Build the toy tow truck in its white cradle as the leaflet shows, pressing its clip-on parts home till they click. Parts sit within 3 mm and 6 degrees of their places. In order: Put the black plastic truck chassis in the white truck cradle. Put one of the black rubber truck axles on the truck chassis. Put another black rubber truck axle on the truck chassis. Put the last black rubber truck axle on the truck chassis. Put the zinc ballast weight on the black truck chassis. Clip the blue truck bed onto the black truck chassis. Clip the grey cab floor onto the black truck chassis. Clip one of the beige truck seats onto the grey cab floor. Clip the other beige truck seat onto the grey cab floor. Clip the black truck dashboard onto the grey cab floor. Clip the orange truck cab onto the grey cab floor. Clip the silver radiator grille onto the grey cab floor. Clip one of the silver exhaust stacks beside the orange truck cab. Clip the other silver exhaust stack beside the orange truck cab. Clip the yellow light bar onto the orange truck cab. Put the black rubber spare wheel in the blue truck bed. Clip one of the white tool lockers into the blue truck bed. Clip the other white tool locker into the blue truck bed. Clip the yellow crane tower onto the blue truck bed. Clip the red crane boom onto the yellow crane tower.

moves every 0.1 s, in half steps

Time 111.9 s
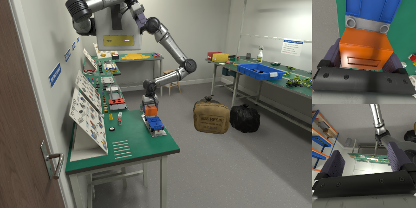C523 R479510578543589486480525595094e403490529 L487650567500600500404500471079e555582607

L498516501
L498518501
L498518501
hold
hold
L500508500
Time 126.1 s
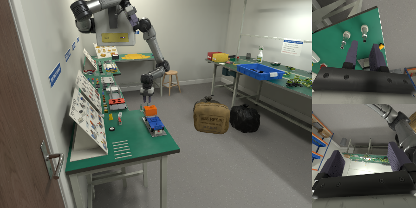C523 R462510635543589486480525595094e385490586 L481650608500600500597500477028e512599683

hold
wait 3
L497500499
hold
hold
hold
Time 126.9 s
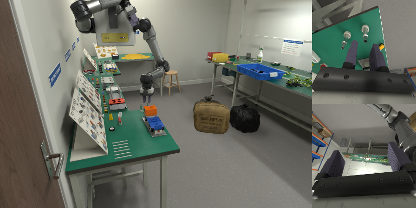C523 R462510635543589486480525595094e385490586 L480650608500600500597500477028e512599683

L501510502502500499500
L501524502
L501540502
L503548501
L502546499
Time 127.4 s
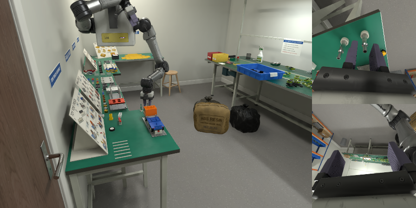C523 R462510636543589486480525595094e385490586 L481659608500600501597500477028e511600683

L500538500
L500526500
L500516500
L500506500
hold
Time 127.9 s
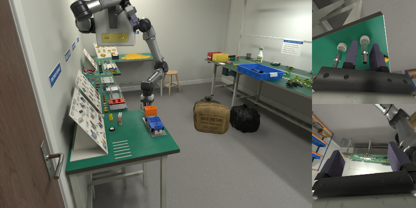C523 R462510635543589486480525595094e385490586 L481664608500600500597500477028e509601682

L500500500500500500472
L500500500
hold
hold
hold
hold
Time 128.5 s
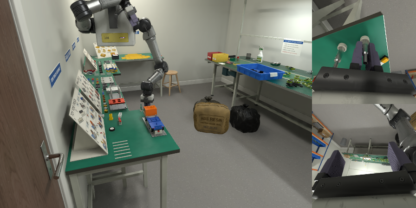C523 R462510636543589486480525595094e385490586 L481664608500600500597500477011e509601683

hold
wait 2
L500494500
L500484500
L502466499
L501446495
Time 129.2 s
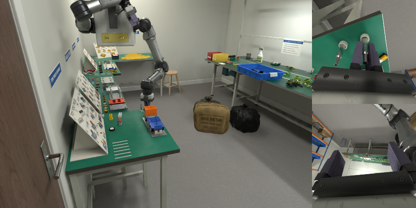C523 R462510636543589486480525595094e385490586 L481660608500600500597500477011e510600683

L508424482500496500500
L514410464500490500500
L521410441500482500500
L527420424500476500500
L530438410502474499500
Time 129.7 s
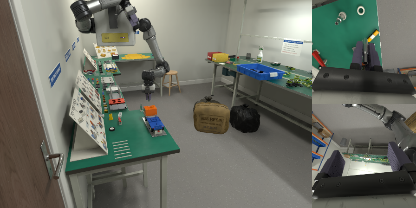C523 R462510636543589486480525595094e385490586 L484639597500600500599500489011e512600674

L535452402502472499500
L536464397500470500500
L536474397498470501500
L537486394497470499500
L536498397499470498500
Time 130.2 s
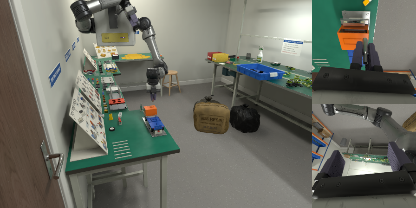C523 R462510636543589486480525595094e385490586 L493631573499600501599500513011e507597650

L530516417499476498500
L520528444499482498500
L511530472
L504520491
L500510500
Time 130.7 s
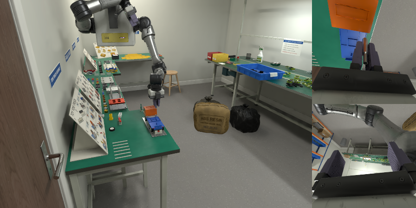C523 R462510635543589486480525595094e385490586 L498635557500600501596500529011e504593638

L499504503500500500500
hold
hold
L502512499501500502500
L502524499504498502500
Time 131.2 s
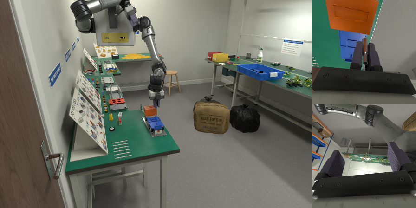C523 R462510635543589486480525595094e385490586 L499637557500600501596500529011e504593638

L502534499
L500540500501500502500
L500546500
L500544500
L500534500
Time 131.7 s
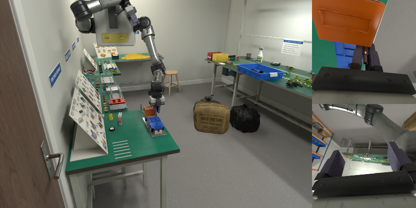C523 R462510635543589486480525595094e385490586 L499648557498600502596501529011e502593637

L500522500
L500516500
L500514500
L500512500
L499516503
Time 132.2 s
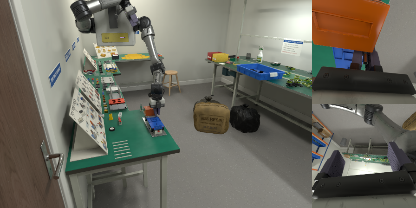C523 R462510635543589486480525595094e385490586 L499651557498600503596501529011e501593636

hold
hold
L500508500
L500502500500500500510
hold
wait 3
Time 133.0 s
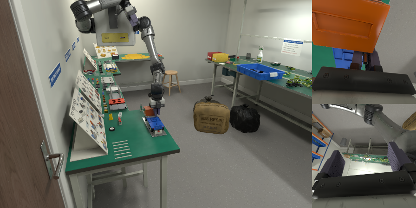C523 R462510636543589486480525595094e385490586 L499651557498600503596501529011e501593636

hold
hold
L500500500
hold
L500490500
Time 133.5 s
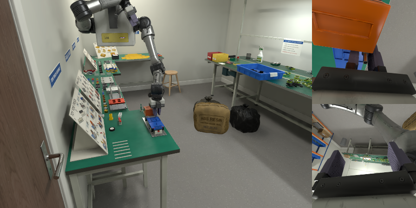C523 R462510635543589486480525595094e385490586 L499651557498600503596501529021e501593636

L501480502
L503460501
L499444503500504500500
L488434519498524501500
L475438540498550501507
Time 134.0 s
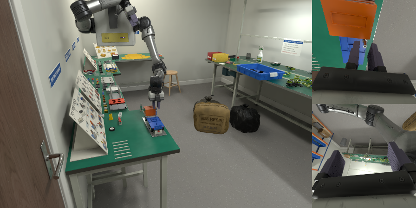C523 R462510635543589486480525595094e385490586 L498640558498600502597501523021e504593639

L463462564498574501500
L456486575499592503500
L453504581499598503500
L454510583498600501500
L454516583498600501500
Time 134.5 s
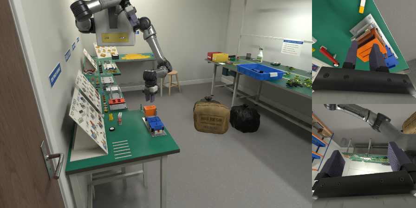C523 R462510635543589486480525595094e385490586 L487635577499600501585501447028e515594653

L453520581500600500500
L453526581500600500500
L453530581500600500500
L455538580501596502500
L458544574501588502500
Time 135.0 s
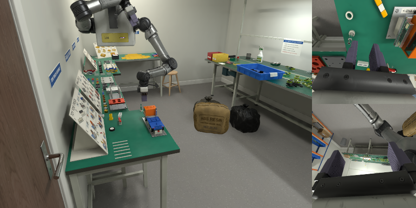C523 R462510636543589486480525595094e385490586 L474643600500600501504501400028e526591662

L469546553500564500500
L480542533498540501500
L490526515500518500500
L498508504500506500500
hold
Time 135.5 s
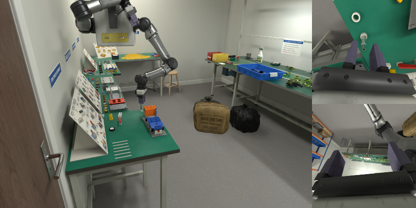C523 R462510635543589486480525595094e385490586 L471650606500600500477500403028e527590663

hold
hold
hold
L500512500
L500524500
L498540501501500502500
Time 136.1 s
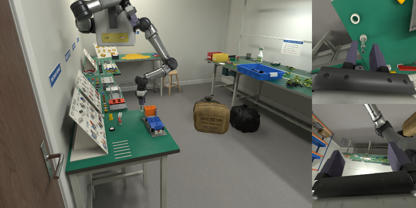C523 R462510635543589486480525595094e385490586 L471653606500600500477500403028e526591663

L498548501
L500546500
L500538500e484512507
L500526500
L498516501498500501472
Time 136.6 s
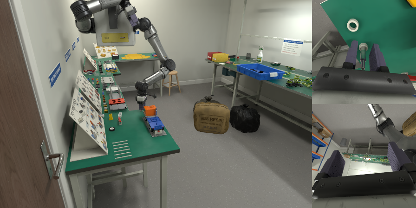C523 R462510636543589486480525595094e385490586 L470663606500600501478501403028e523593664

hold
hold
L500500500
hold
hold
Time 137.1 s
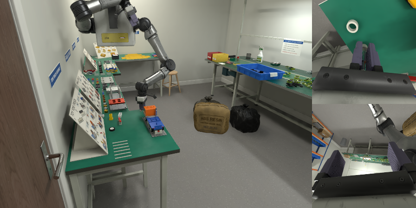C523 R462510635543589486480525595094e385490586 L471664606499600500477500403011e522593665

hold
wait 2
L500494500
L500484500
L501464497
L501444495500502500500
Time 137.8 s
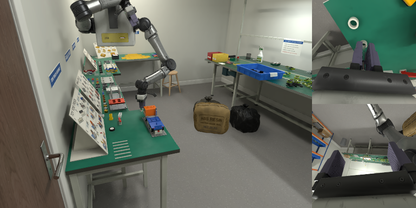C523 R462510636543589486480525595094e385490586 L471659606499600500477500403011e524593665

L506422478500512500500
L510408462502522499500
L516410437502534499500
L519424419500544500500
L523440405500552500500
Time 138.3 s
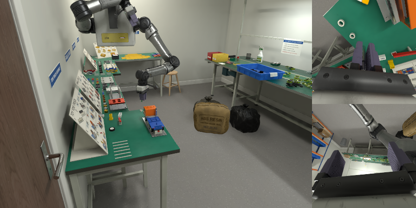C523 R462510635543589486480525595094e385490586 L474637592500600500451500413011e530585653

L526452399500556500500
L527464393500558500500
L528474390500560500500
L528486390500562500500
L525498394498558501500
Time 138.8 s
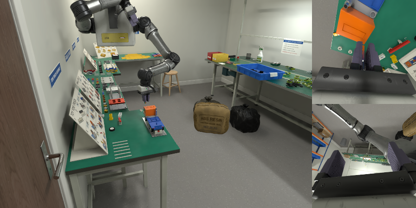C523 R462510635543589486480525595094e385490586 L480630566500600501416501446011e528575631

L522516415498548501500
L515528440497536499500
L508528470499520498500
L504520491
L502512499
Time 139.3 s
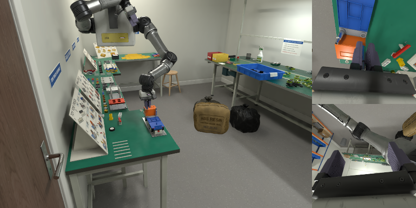C523 R462510635543589486480525595094e385490586 L484636552500600501404500471011e522573622

L501506502
hold
hold
L499510503498500501500
L499522503497500499500
L498536501
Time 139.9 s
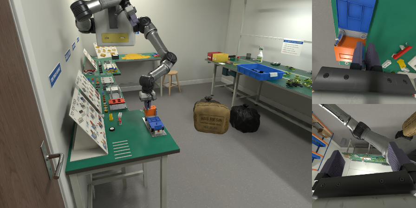C523 R462510635543589486480525595094e385490586 L484638552500600500404500471011e521574623

L499542498
L500544500
L501544502
L498534501
L497524499
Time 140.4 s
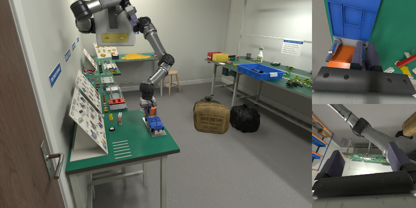C523 R462510636543589486480525595094e385490586 L484649552501600499404500471011e516577623

L500516500
L501514502
L500512500
L500516500
hold
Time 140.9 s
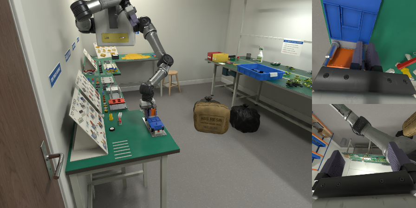C523 R462510635543589486480525595094e385490586 L484651552500600500404500471011e515577622

L501514502497500499500
hold
hold
L501508502
L500502500500500500510
L500500500
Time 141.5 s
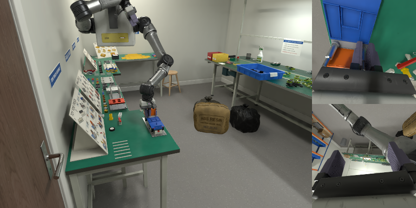C523 R462510635543589486480525595094e385490586 L484651552500600500404500471012e515577622

hold
hold
L500498500
L500492500
L500482500
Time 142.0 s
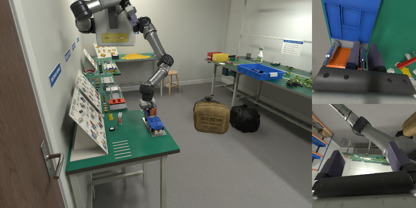C523 R462510635543589486480525595094e385490586 L484650552500600500404500471021e515577622

L500464500
L500444500500498500500
L502420503500492500500
L503404510501482502509
L507408528501456502500
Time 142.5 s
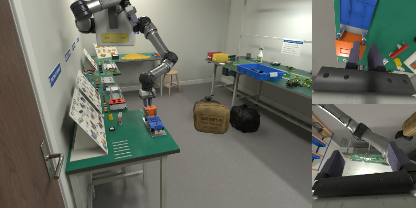C523 R462510635543589486480525595094e385490586 L484634553500600500406500465021e523573624

L509424546500428500500e538502540
L511452558502412499500e528516551
L512476563503406501500
L513496562501404502500
L513510562500402500500
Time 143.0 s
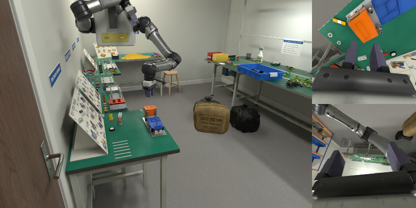C523 R462510635544589486480525595094e385490586 L487622567500600499456499410030e531576636

L512522560500402500500
L512532560500404500500
L513544562503404501500
L512556560503406501500
L510572557500410500500e475544575
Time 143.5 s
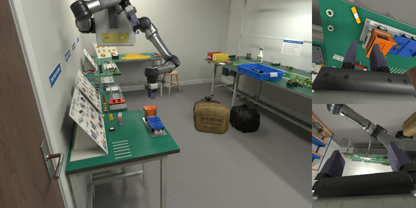C523 R462510635543589486480525595094e385490586 L490631583500600500540500409030e531585654

L510586552500416500500
L507596543500434500500
L506594529499456498500
L505578516499476498500
L502556508500490500500
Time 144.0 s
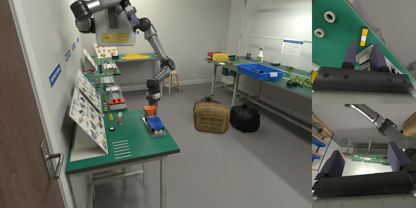C523 R462510636543589486480525595094e385490586 L492656593500600500581500442030e523593667

L500528500500496500500
L500510500
hold
hold
L499514498
L499528498
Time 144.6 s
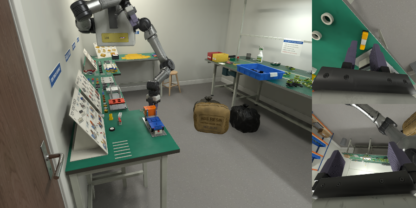C523 R462510636543589486480525595094e385490586 L492658593500600500582500442030e521594667

L499540498
L500542500
L500532500
L500518500500500500470
hold
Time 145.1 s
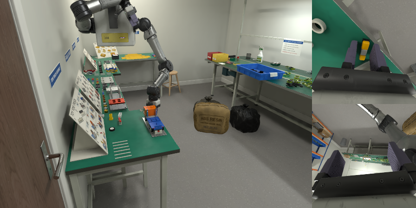C523 R462510636543589486480525595094e385490586 L492668593500600500582500442030e518596666

L500502500
hold
hold
hold
hold
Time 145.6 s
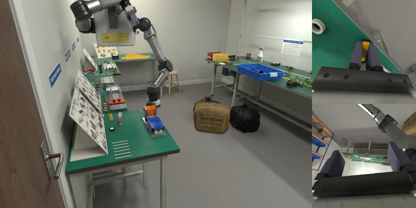C523 R462510635543589486480525595094e385490586 L492668593500600500582500442013e518596666

L500494500
L500486500
L502466499
L501446497500502500500
L500422493500506500500
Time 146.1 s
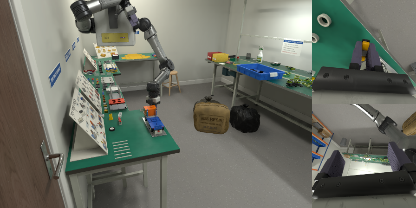C523 R462510636543589486480525595094e385490586 L492659592500600500581499441013e520595667

L499404487500510500500
L496394474500518500500
L493394465501526502500
L490402448501540502500
L488420433502552499500
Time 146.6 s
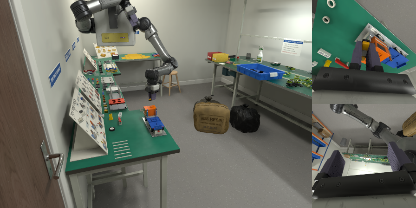C523 R462510636543589486480525595094e385490586 L491633583500600499564500423013e527589658

L488460417500562500500
L487502415500566500500
L490536441500548500500
L493550469500524500500
L498544492
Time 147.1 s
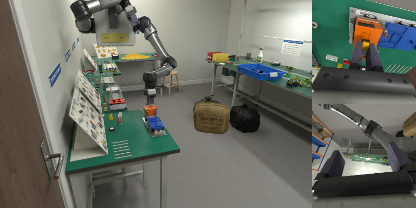C523 R462510635543589486480525595094e385490586 L488637568500600501529501404013e524585641

L499524498498502501500
L500510500
L501504502500500500500
hold
hold
L500504500
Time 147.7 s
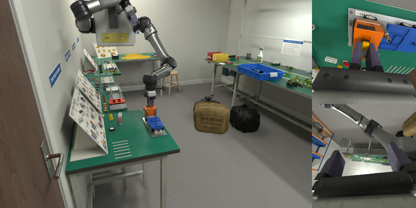C523 R462510635543589486480525595094e385490586 L488639568500600500529500404013e523585642

L497508499
L497510499
L500510500499498498500
L502512499
L500512500
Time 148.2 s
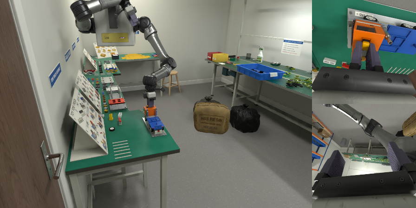C523 R462510636543589486480525595094e385490586 L488641568500600500529499404013e522586641

L500512500
L498516501
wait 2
L499518503
L499520503
hold
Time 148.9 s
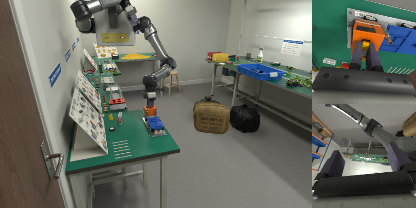C523 R462510635544589486480525595094e385490586 L488642568500600500529500404013e522586642

L500518500
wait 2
L500510500
L500502500500500500510
L500500500
hold
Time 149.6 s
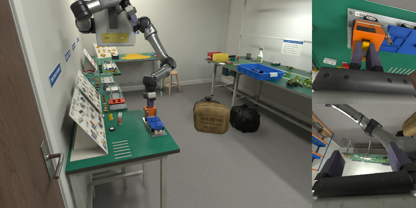C523 R462510635543589486480525595094e385490586 L488642568500600500529500404013e522586641

hold
hold
hold
hold
L500494500
L500482500
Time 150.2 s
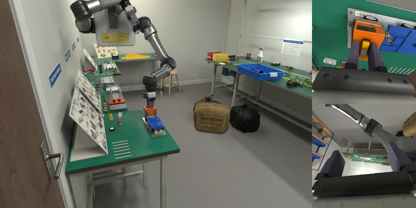C523 R462510636543589486480525595094e385490586 L488641568500600500529500404023e522586641

L500460500
L500440500
L500416500e515486494
L499400498
L501392497
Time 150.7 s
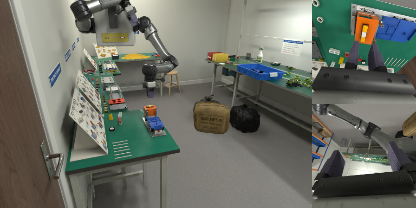C523 R462510636543589486480525595094e385490586 L488623568500600500529500404023e526582640

L502396499e525468476
L500416500e529460474
L500440500e528460476
L500468500e518474487
hold
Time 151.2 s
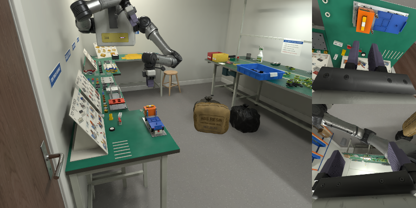C523 R462510635543589486480525595094e385490586 L488604568500600500529500404023e532574635

hold
hold
L500502500
R500508500e500508500 L500508500e500508500
R500522500e500522500 L500522500e500522500
R500538500e500536500 L498538501e500536500
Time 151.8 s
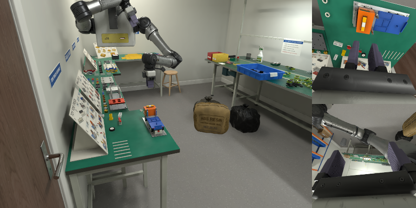C523 R462512635543589486480525595094e385492586 L488606568500600500529500404023e532576635

R500548500e500546500 L498550501e498544501
R500552500e500548500 L500552500e499546503
R500550500e500546500 L502548499e501544502
R500544500e500544500 L502542499e500542500
R500540500e500542500 L500540500e500542500
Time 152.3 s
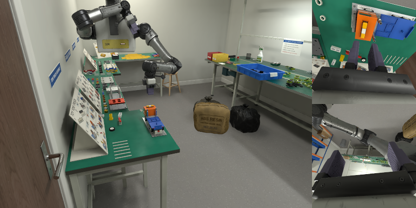C523 R462525635543589486480525595094e385504586 L488619568500600500529500404023e532587635

R500540500e500542500 L500542500e500542500
R500542500e500542500 L500542500e500542500
R500542500e500542500 L500542500e500542500
R500542500e500540500 L500540500e500542500
R500534500e501538502 L500534500e502540499
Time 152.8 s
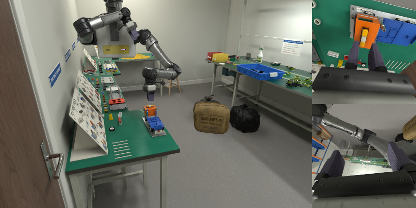C523 R462536635543589486480525595094e385515586 L488630568500600500529500404023e532598635

R500522500e501528502 L500522500e502532496
hold
R500500500
hold
hold
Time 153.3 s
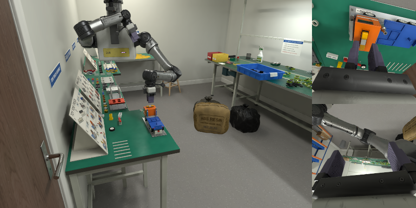C523 R462538635543589486480525595094e385518586 L488633568500600500529500404023e532602635

hold
L480502491498500501531e495494487
L460504480499500503500e485490471
L435506464499500505500e463500457
L416510457498500508500e441512451
